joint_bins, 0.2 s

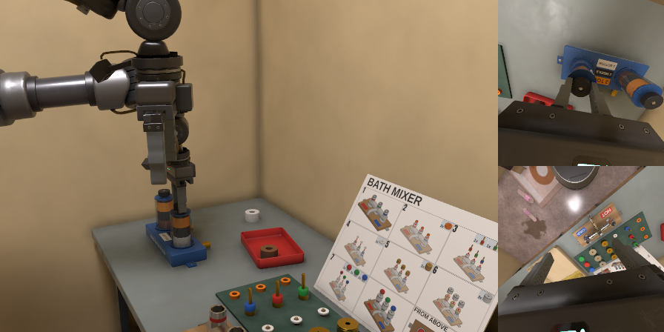R joints 144 -4 -139 90 -35 54 -173, 524 -50 427, 0 0 -100, 0 100 0, 110. L joints 95 3 107 91 72 5 -160, 471 535 148, 0 0 -100, -42 91 0, 32. Torso joints 842. Base. Camera 629 -770 623, 2 96 -27, 100 -3 -2

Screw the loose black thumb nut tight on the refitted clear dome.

130 128 128 126 128 131 127 255 140 132 142 131 114 138 204 98 124 128 128 128
